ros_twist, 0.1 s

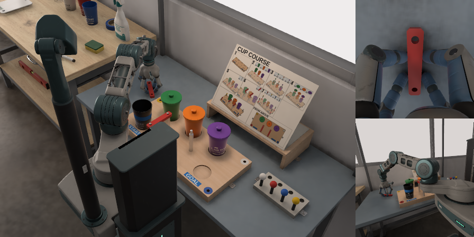R 488 -526 -21, 0 0 -100, 97 25 0, 40, tips 0 -29 157, 30 0 157, 0 30 157, -31 0 157. Base. Camera -794 437 1226, 55 -49 -68, -67 -74 0

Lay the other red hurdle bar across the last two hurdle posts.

twist: {linear: {x: 0.000, y: 0.000, z: 0.000}, angular: {x: 0.00, y: 0.00, z: 0.00}}
gripper: {position: 0.033}
thumb: {thumb_x: 0.000, thumb_y: 0.032, thumb_z: -0.009}
index: {index_x: -0.019, index_y: 0.000, index_z: -0.018}
middle: {middle_x: 0.000, middle_y: -0.019, middle_z: -0.018}
ring: {ring_x: 0.021, ring_y: 0.000, ring_z: -0.018}
cmd_vel: {linear: {x: 0.000, y: 0.000}, angular: {z: 0.00}}
